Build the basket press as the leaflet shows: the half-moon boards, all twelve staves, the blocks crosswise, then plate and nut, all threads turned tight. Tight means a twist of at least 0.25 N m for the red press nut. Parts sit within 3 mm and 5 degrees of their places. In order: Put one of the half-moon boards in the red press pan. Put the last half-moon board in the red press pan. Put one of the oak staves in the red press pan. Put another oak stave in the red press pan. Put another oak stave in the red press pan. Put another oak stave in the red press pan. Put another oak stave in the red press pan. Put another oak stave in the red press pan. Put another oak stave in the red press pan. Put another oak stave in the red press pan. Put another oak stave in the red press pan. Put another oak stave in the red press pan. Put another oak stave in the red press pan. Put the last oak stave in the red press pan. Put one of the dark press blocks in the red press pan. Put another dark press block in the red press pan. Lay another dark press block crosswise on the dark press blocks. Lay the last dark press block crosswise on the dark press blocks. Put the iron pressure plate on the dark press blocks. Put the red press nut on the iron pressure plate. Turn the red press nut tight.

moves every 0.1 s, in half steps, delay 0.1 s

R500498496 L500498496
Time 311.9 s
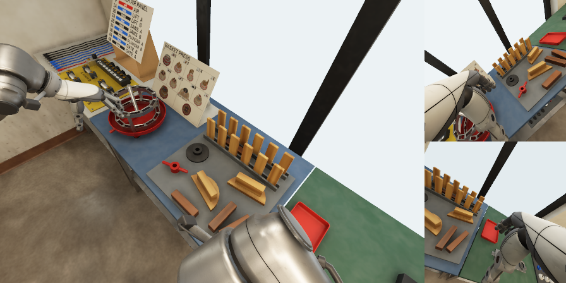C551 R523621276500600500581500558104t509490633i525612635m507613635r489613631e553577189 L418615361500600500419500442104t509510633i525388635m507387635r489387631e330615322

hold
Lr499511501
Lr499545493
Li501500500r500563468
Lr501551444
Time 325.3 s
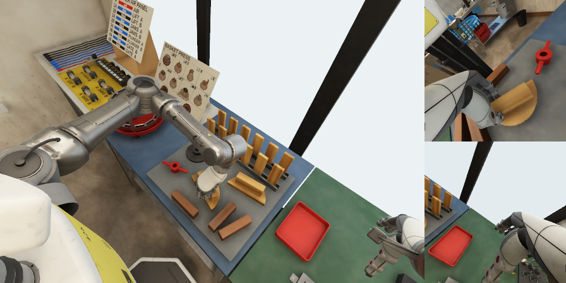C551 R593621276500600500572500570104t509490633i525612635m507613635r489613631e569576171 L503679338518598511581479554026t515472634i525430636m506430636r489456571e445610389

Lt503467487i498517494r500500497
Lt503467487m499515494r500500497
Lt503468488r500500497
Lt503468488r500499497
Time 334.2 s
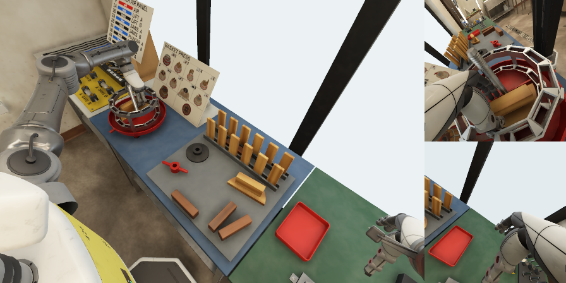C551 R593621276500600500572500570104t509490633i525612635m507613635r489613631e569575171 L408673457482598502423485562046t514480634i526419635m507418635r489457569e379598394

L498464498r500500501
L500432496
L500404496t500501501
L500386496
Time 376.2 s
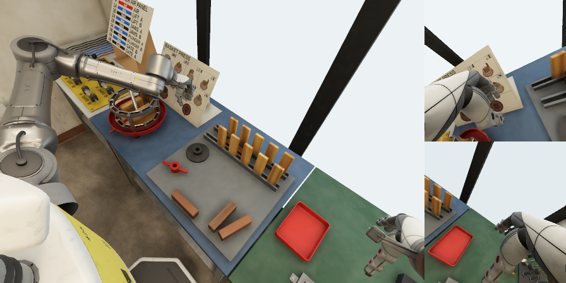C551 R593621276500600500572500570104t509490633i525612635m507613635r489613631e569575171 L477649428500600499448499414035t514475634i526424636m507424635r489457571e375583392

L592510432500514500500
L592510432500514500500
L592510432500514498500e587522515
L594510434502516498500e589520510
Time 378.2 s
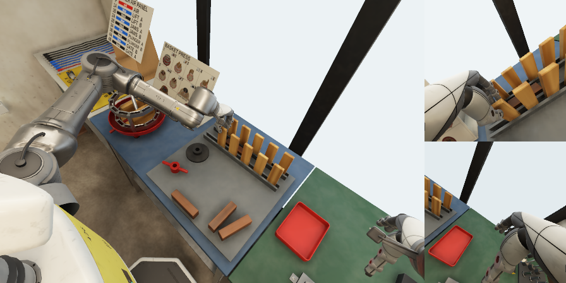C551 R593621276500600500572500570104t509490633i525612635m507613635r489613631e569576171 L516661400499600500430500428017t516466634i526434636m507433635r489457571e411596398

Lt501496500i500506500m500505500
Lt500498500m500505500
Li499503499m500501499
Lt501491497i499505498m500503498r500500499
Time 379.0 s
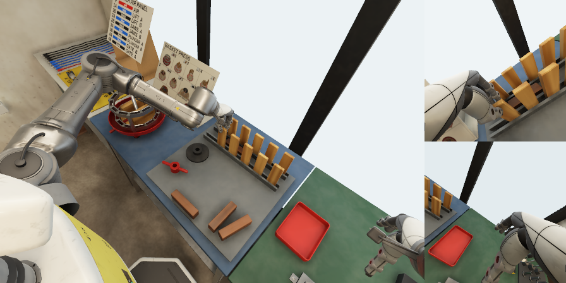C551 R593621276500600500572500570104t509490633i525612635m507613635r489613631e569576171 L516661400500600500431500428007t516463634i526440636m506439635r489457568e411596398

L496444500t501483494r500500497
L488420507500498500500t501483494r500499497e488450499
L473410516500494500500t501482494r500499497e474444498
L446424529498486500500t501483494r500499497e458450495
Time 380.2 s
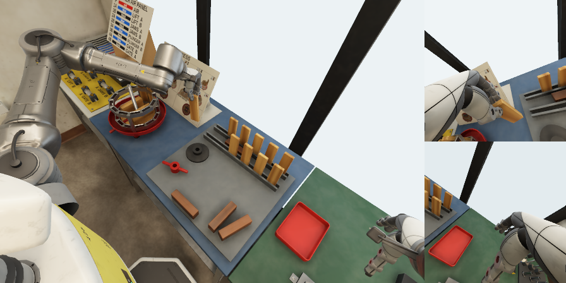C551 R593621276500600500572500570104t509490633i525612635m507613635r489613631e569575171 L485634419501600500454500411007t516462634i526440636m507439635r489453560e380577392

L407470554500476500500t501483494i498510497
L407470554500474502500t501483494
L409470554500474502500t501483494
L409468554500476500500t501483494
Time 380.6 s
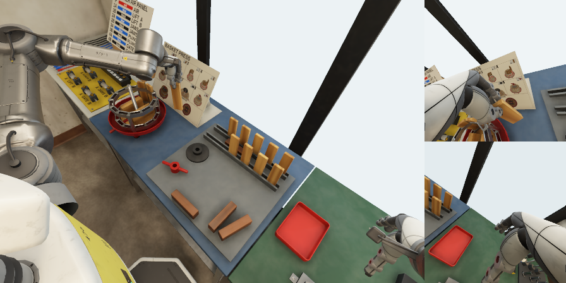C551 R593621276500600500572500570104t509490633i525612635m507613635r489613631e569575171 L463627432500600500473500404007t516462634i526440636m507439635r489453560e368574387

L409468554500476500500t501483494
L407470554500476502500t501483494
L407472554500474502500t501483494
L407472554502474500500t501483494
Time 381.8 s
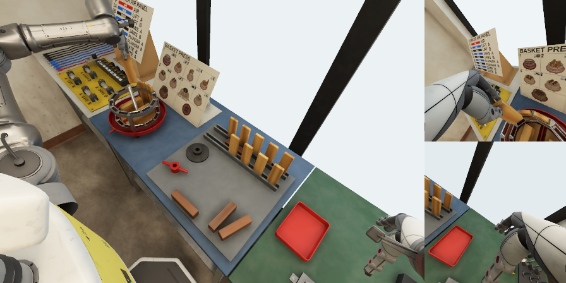C551 R593621276500600500572500570104t509490633i525612635m507613635r489613631e569576171 L408617466501600499525499403007t516463634i526440636m507439635r489453561e351570376

Lt501483494
Lt501483494
L502498496t501483494
Lt501483494
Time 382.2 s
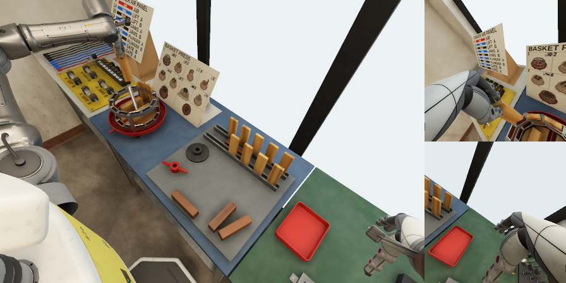C551 R593621276500600500572500570104t509490633i525612635m507613635r489613631e569576171 L402618470500600499530499404007t516463634i526440636m507439635r489453561e351571376

L500498498500498500500t501483494
L500510498502496502500t501483494e506496504
L502536496504494504500t501483494
L502550496506494504500t501483494
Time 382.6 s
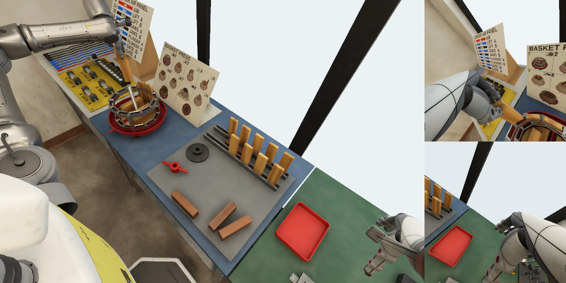C551 R593621276500600500572500570104t509490633i525612635m507613635r489613631e569575171 L402619470500600500531500405007t516463634i526440636m507439635r489453561e351570376

L500552496t501483494
L498552498t501483494i497510496
L498562498t501483494
L500574498t501483494
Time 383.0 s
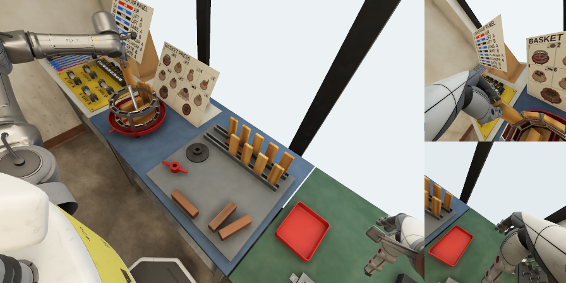C551 R593621276500600500572500570104t509490633i525612635m507613635r489613631e569575171 L402628470498600502533503406007t516463634i526440636m507439635r489453561e351572377

L500580496t501482494
L500572496t501482494
L500558498t501482494
L498544498t501482494
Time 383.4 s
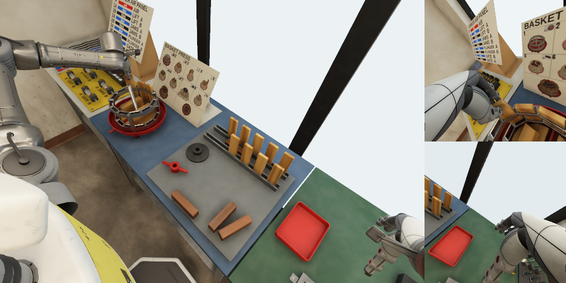C551 R593621276500600500572500570104t509490633i525612635m507613635r489613631e569575171 L402646470498600502533503406007t516463634i526440636m507439635r489453561e353575379

L498536496t501482494
L500524496t501482494
L500510498t501482494
Lt501482494
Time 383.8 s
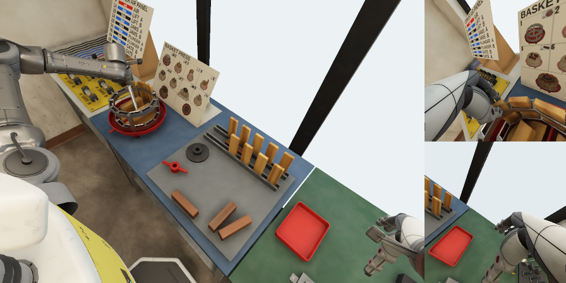C551 R593621276500600500572500570104t509490633i525612635m507613635r489613631e569575171 L402655470498600502533503406007t516463634i526440636m507439635r489453561e353578380

Lt501483494
Lt501483494
Lt501483494
Lt501487496i499507497m499506497
Lt500495499i500502499m500502499
L500496498t500501500i499500500m500499500
L500494498i499500500
L500488498t500501500i500499500m500499500
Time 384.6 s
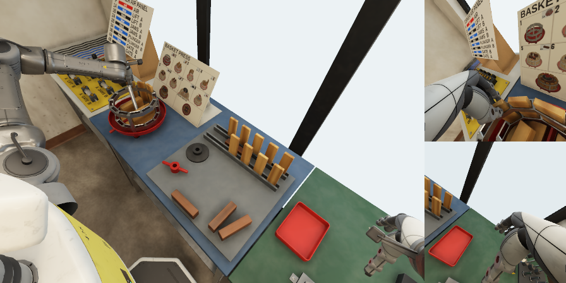C551 R593621276500600500572500570104t509490633i525612635m507613635r489613631e569575171 L402655470498600502533503406009t516464634i526439636m507438636r489453561e354578380

L500470496i500499500
L504452496t500502500i500497500m500497500
L521440489500506500500t499506500i500492500m500493500r500501503
L541440477500512500500t499509500i500489500m500490500r500501506
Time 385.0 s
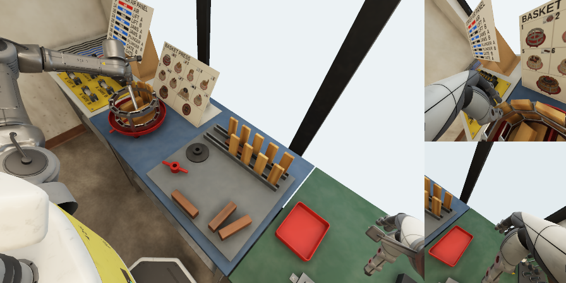C551 R593621276500600500572500570104t509490633i525612635m507613635r489613631e569575171 L403650470498600502533503406012t516465634i526437636m507437636r489453561e353576379

L568462468500518500500t499509500i500489500m500490500r500501506
L590488458500522500500r500501505
L599504456498524500500t500501500r500502504e529504520
L599508454498526498500r500502504e533504522
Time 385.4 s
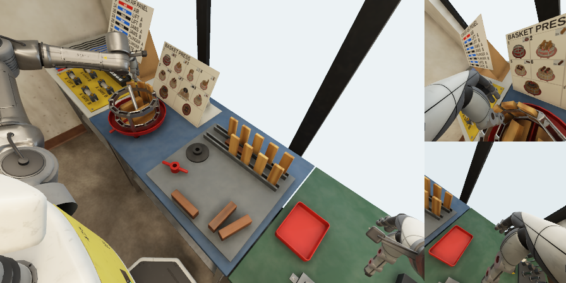C551 R593621276500600500572500569104t509490633i525612635m507613635r489613631e569575171 L416642464498600503522503402034t514475634i526425636m507425636r489455567e354575380

L601508454498526498500e533508522
L599508452500526498500e540512526
L597508454500524500500
L599508454500524500500
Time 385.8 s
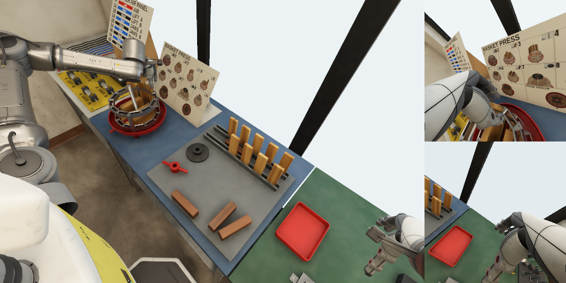C551 R593621276500600500572500570104t509490633i525612635m507613635r489613631e569575171 L437644454499600502503502400035t514475634i526424636m507424636r489457571e361576384

L601508456498526498500
L599506456498526498500
L597506454498526498500
L597508454500526500500e562514524
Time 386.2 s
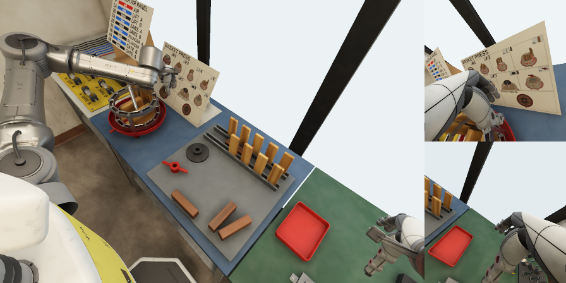C551 R593621276500600500572500569104t509490633i525612635m507613635r489613631e569575171 L456646446500600502487502401034t514475634i526424636m507424636r489457571e370580389

L599508454500526500500e570514524
L599508454500526498500e571516522
L597508454498524498500e571520520
L597508456500524498500e575520517
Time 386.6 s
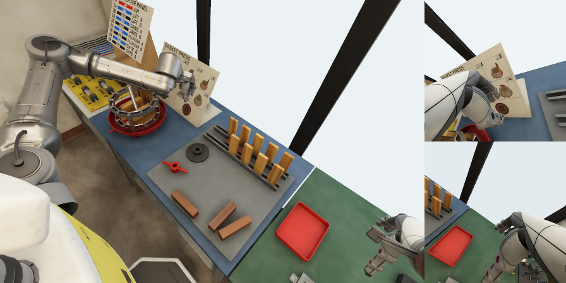C551 R593621276500600500572500570104t509490633i525612635m507613635r489613631e569575171 L477648437499600502469501405034t514475634i526424636m507424636r489457571e383583394

L597506456500526500500e575514513
L597506454500526500500
L597508454500526498500
L599508454500526498500
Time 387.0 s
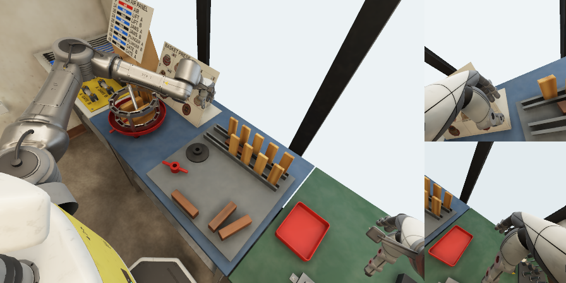C551 R593621276500600500572500569104t509490633i525612635m507613635r489613631e569575171 L501650426499600501450500413034t514475634i526424636m507424636r489457571e399586397

L597508456500524498500
L594506458500524500500e586510495
L578506463500520500500
L556502472500514498500
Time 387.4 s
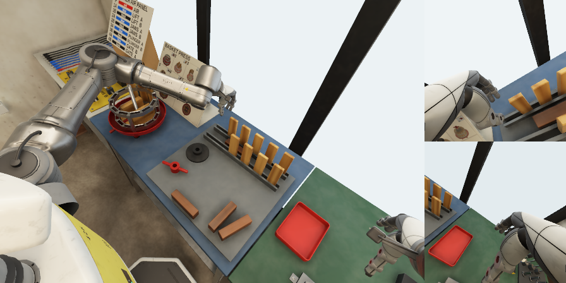C551 R593621276500600500572500570104t509490633i525612635m507613635r489613631e569576171 L522652417499600500435500424034t514475634i526424636m507424636r489457571e416589397

L529500484500508498500
hold
hold
hold
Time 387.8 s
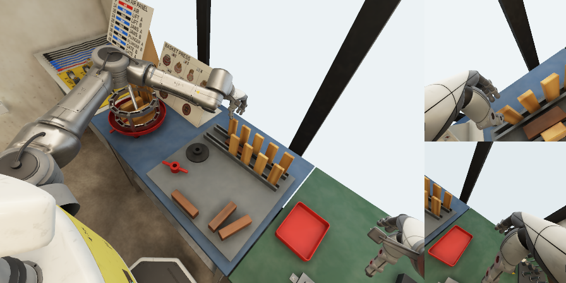C551 R593621276500600500572500570104t509490633i525612635m507613635r489613631e569576171 L530653413499600500430500429034t514475634i526424636m507424636r489457571e423590396

L494516498498500498500t501497500i500504500m500502500
L492534497t501494500i500507500m500506500
L492542499t501494500i500507500
L496536498t501495500i500507500m500506500
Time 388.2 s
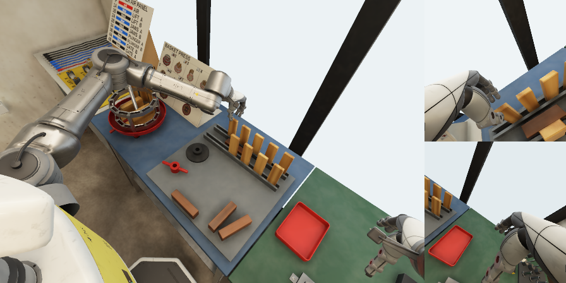C551 R593621276500600500572500569104t509490633i525612635m507613635r489613631e569576171 L530656413500600500430500429028t515472634i526428636m507427636r489457571e422593396

L496520498t501496500i500507500m500506500
L496506498t501495500i500507499m500506500
Lt501495500i500508499m500506500
Lt501495500i500507500m500506500
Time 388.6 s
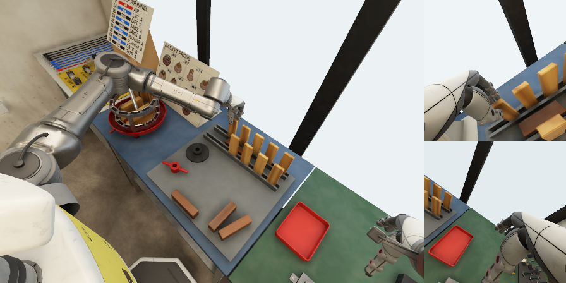C551 R593621276500600500572500570104t509490633i525612635m507613635r489613631e569576171 L529661413500600499430500429014t516465634i526437636m507435636r489457571e422596396

Lt500500499i500501500m500506500
Lt500500499m500504499
Lt501490497i499506498m499503498r500500499
L498498500t502482495i498509497m499504497r500500497
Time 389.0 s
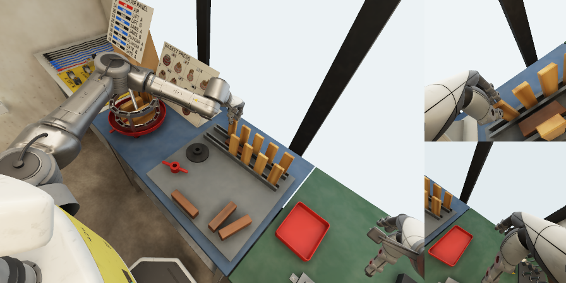C551 R593621276500600500572500570104t509490633i525612635m507613635r489613631e569576171 L529661413500600500430500429010t516466635i526440636m507440636r489457571e422596396

Lt502478493i498511496m499507496
Lt502480494r500500497
L498494498t502481494r500500497
L496472498t502481494r500500497
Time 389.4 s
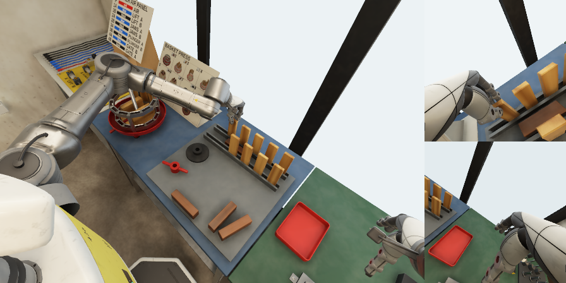C551 R593621276500600500572500570104t509490633i525612635m507613635r489613631e569576171 L529661413500600500430500429007t516463634i527441636m507440635r489457568e422596396

L494444500500498500500t502481494r500499497e496468500
L478420505500494498500t502481494r500499497e484450499
L459414513500488500500t502481494r500499497
L431428522500478500500t502481494r500499497
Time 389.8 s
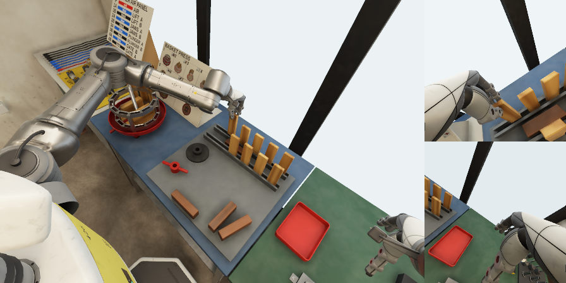C551 R593621276500600500572500570104t509490633i525612635m507613635r489613631e569575171 L528651413501600500431501427007t516463634i527441636m507440635r489456564e420589397

L414440529500470500500t502481494
L400458534498468502500t502481494r500499499
L398462534498468502500t502481494i496511496r500498499
L398462534500468500500t502481494e434472494
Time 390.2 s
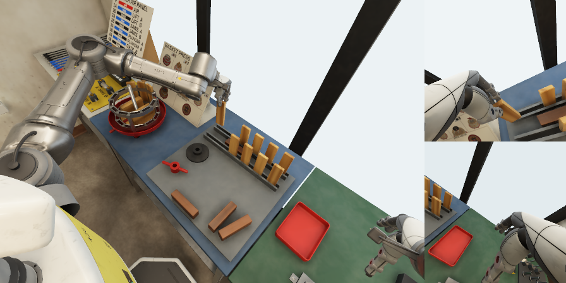C551 R593621276500600500572500570104t509490633i525612635m507613635r489613631e569576171 L514640418501600500444501417007t516463635i527441636m507440635r489455561e406582397

L398462534500466500500t502481494e433468490
L398460534500466502500t502481494
L398462534500466502500t502482494
L400462534500466502500t502482494
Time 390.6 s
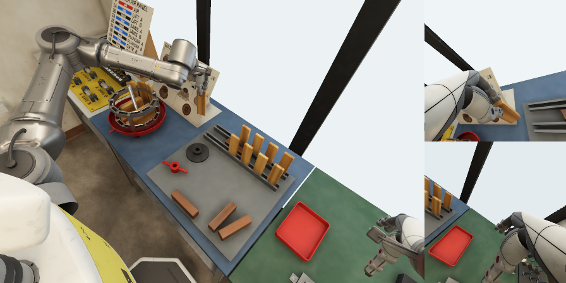C551 R593621276500600500572500570104t509490633i525612635m507613635r489613631e569575171 L491631426502600500468501405007t516463635i525440636m507440635r489453560e391576394

L400464534498466502500t501482494
L400462534498468502500t501482494
L398460534500468502500t501482494
L398460534500466502500t501482494
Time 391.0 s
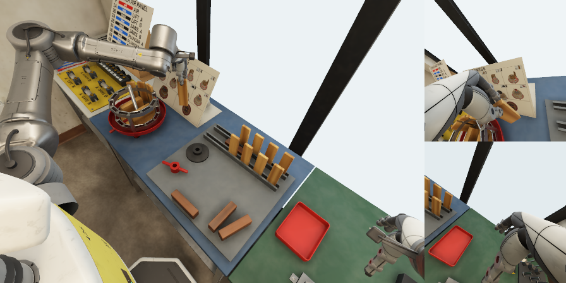C551 R593621276500600500572500570104t509490633i525612635m507613635r489613631e569575171 L473625433501600500489500401007t516463635i525440636m507440635r489453560e378572390

L400460534500466500500t501482494
L402460534500466500500t501482494e458482477
L400462532500468502500t501482494i498512495
L400462532500468502500t501482494m500507497
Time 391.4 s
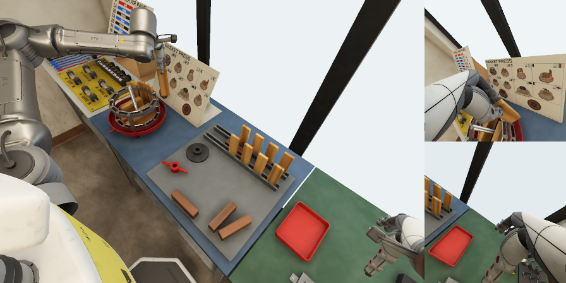C551 R593621276500600500572500570104t509490633i525612635m507613635r489613631e569575171 L452617440502600500513500401007t516463635i525440636m507440635r489453560e367569385

L400460532500466502500t501482494
L400460532500466502500t501482494
L402462532500468502500t501482494
L410466530500470500500t501482494
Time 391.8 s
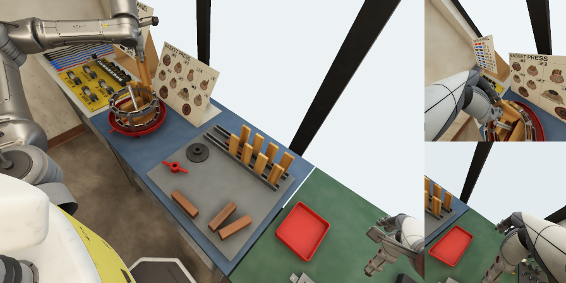C551 R593621276500600500572500570104t509490633i525612635m507613635r489613631e569575171 L428608449501600500539499408007t516463635i526441636m507439636r489453560e359567380

L418476527500472500500t500482494
L425502525500474502500t500482494
L427530525500476502500t500482494
L421550525502474502500t500482494
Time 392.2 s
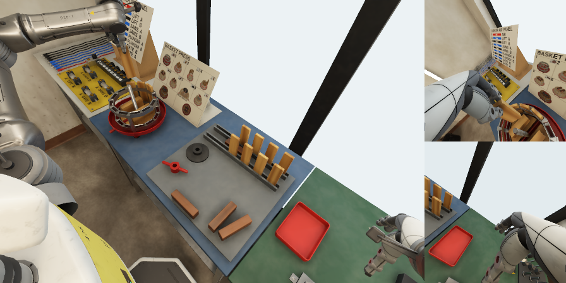C551 R593621276500600500572500570104t509490633i525612635m507613635r489613631e569575171 L412603454501600500555499417007t516463635i526441636m507439636r489453560e355567377

L419556525502474502500t500482494
L429548522500476500500t500482494
L447534515500482500500t500482494
L470516508t500482494
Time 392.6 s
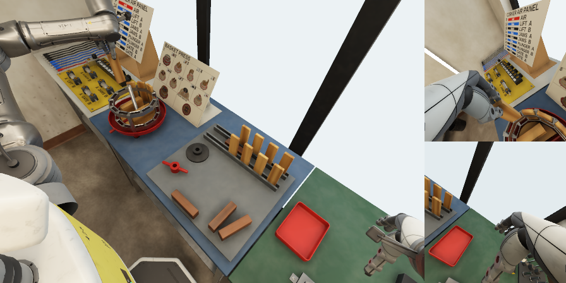C551 R593621276500600500572500570104t509490633i525612635m507613635r489613631e569575171 L395615461501600499571499430007t516463635i526441636m507439636r489453560e351569376

L490504501t500482494
Lt500482494
Lt500482494
Lt500482494
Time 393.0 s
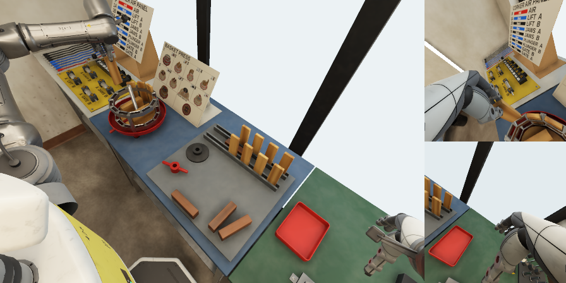C551 R593621276500600500572500570104t509490633i525612635m507613635r489613631e569575171 L391618462501600500574499432007t516463635i526441636m507439636r489453560e351569375

Lt500482494
L500496496t500482494
L502496494t500482494
Lt500482494
Lt500482494
L498498498500498500500t500482494
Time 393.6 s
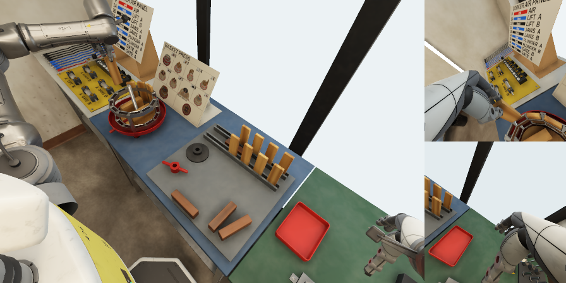C551 R593621276500600500572500570104t509490633i525612635m507613635r489613631e569575171 L391617462501600500574500432007t516463635i526441636m507439636r489453560e351569375

Lt500482494
L500512500500498500500t500482494
L500536502500496498500t500482494
L500552504498494498500t500482494
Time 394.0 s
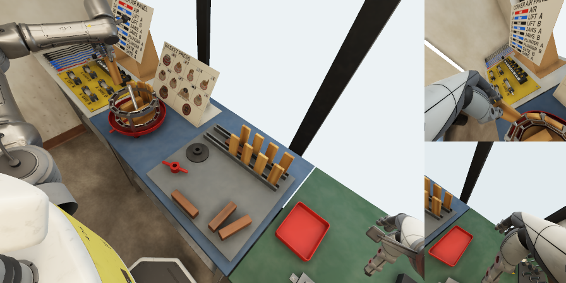C551 R593621276500600500572500570104t509490633i525612635m507613635r489613631e569575171 L391618462501600500574500433007t516463635i526441636m507439636r489453560e351570376

L500552502t500482494
L500552498t500482494
L498562496t500482494
L498572496t500482494e509508509
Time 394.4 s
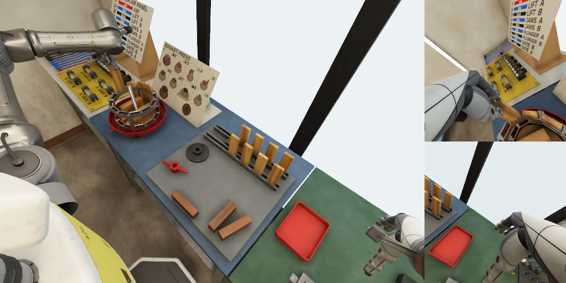C551 R593621276500600500572500570104t509490633i525612635m507613635r489613631e569575171 L391630463501600499576498435007t516463635i526441636m507439636r489453560e352572377

L498580498t500482494
L500572498t500482494
L500560498t500482494
L500544498t500482494
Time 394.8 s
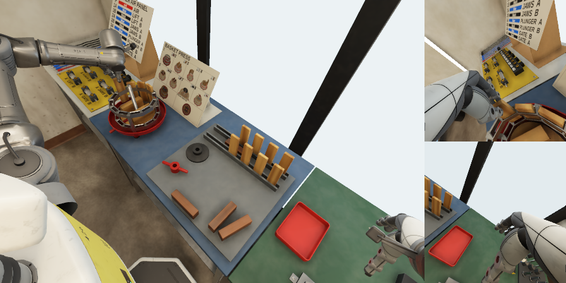C551 R593621276500600500572500570104t509490633i525612635m507613635r489613631e569575171 L391646463501600498576498435007t516463635i526441636m507439636r489453560e353574379

L500536496t500482494
L500526496t500482494
Lt500482494
Lt500482494
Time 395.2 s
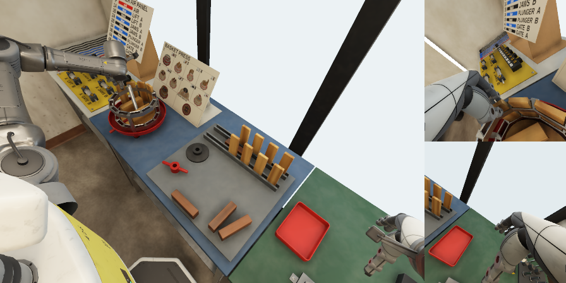C551 R593621276500600500572500570104t509490633i525612635m507613635r489613631e569575171 L391655463501600499576498435007t516463635i526441636m507439636r489453560e355576380

Lt500482494
Lt500482494
Lt500491497i499506498m500504498
Lt500500501i500501500m500501500
L498496498t500501500i500499500m500499500
L498494498
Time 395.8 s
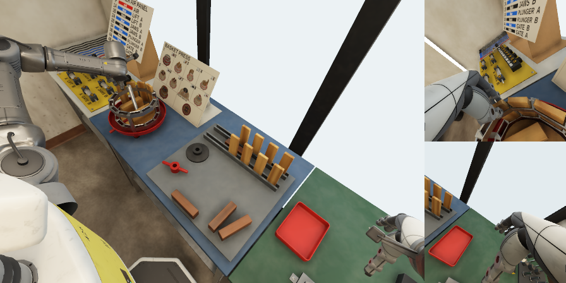C551 R593621276500600500572500570104t509490633i525612635m507613635r489613631e569575171 L391655463501600499576498435009t516465635i526440636m508439636r489453560e355576380

L500480498t500500499i500499500m500499500
L500456498i500498500m500498500
L511430491500504500500t499504500i500495500m500495500
L529412480500510500500t499507499i499490499m500492499r500502505
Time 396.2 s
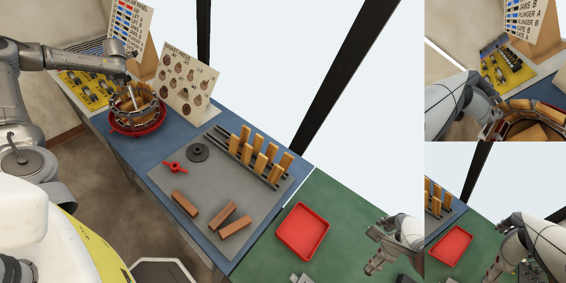C551 R593621276500600500572500570104t509490633i525612635m507613635r489613631e569575171 L391653463501600499576498435011t516466635i526439636m507438636r489453560e354575379

L552412467500516500500t499508499i499489499m500490499
L573430457500524500500t499507500i500490500m499491500r500501506
L591456450500530500500t499504500r500501506
L599484446500534500500t500501500r500501505
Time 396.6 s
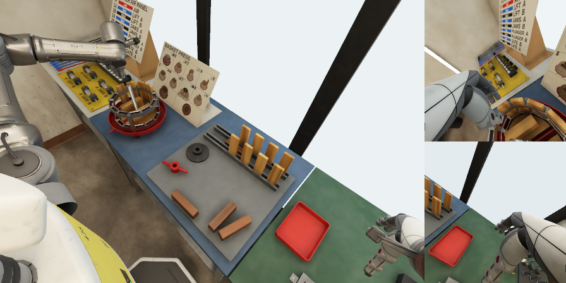C551 R593621276500600500572500569104t509490633i525612635m507613635r489613631e569575171 L401634457501600499568498427031t515474634i525427635m507426635r489455566e352572377

L601502444500536500500i500499500m500499500e523498515
L603512443498536500500r500501502e529500518
L601514444498534500500
L601518442500534500500
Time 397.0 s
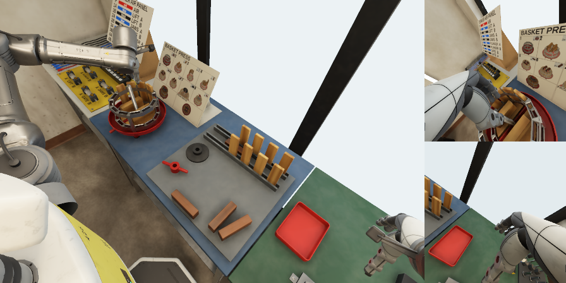C551 R593621276500600500572500570104t509490633i525612635m507613635r489613631e569575171 L420633447501600499550499414035t514475634i526424636m507424635r489456570e356571380

L601518444500534498500
L601518444500534498500
L599516444500534500500
L599516444500534500500e556508529
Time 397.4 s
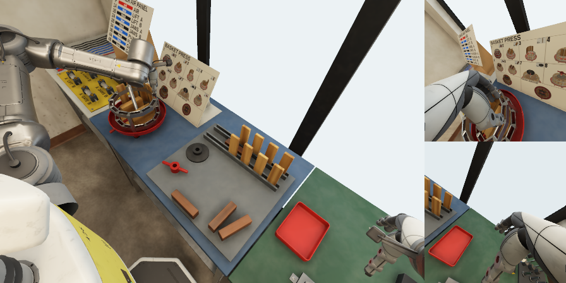C551 R593621276500600500572500570104t509490633i525612635m507613635r489613631e569576171 L444637434500600499525499403035t514475634i526424636m507424635r489457572e364574385

L601516444498534498500
L601516444498534498500
L599518444500534498500
L599518446500534498500
